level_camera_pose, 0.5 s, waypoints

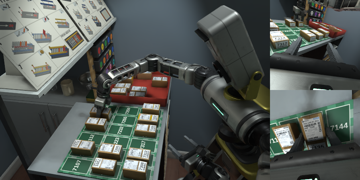R -222 741 934, -24 97 5, 21 0 98, 64. L 153 704 659, -54 0 84, 84 0 54, 76. Base. Camera 783, -3 54 84, 100 5 0
R445685484476597505521500598064 L538676415446500584584500554076 B500500500

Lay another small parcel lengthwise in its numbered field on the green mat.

R458670490475597505521501598071
